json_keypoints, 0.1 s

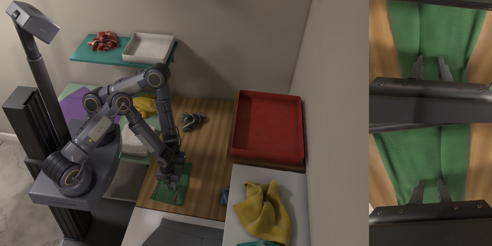R 429 21 765, 8 -1 -100, 99 -6 8, 28. L 434 129 765, 9 0 -100, -99 6 -9, 28. Base. Camera 681 -927 2154, -13 70 -70, 99 16 -2
{"right": {"points": [418.9, 22.1, 884.5, 405.1, 22.5, 763.0, 452.5, 19.9, 766.9]}, "left": {"points": [423.2, 129.8, 884.6, 409.7, 130.8, 763.0, 457.7, 128.0, 767.2]}, "base": [0.0, 0.0, 0.000]}

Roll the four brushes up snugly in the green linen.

{"right": {"points": [421.3, 21.6, 883.0, 405.7, 22.2, 761.4, 455.9, 19.4, 765.4]}, "left": {"points": [426.1, 129.9, 882.9, 412.0, 130.8, 761.3, 460.1, 128.0, 765.3]}}
